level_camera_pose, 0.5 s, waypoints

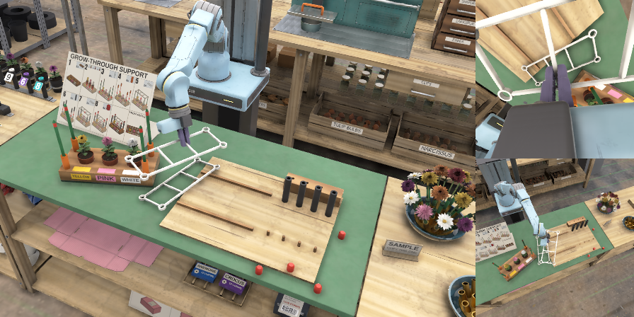R -121 832 1111, 21 94 -28, -80 0 -60, 5. Base. Camera 1064, 3 63 78, 100 -5 0
R470708528521594472420500440005 B500500500

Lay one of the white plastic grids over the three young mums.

R427690539506594466401500484000
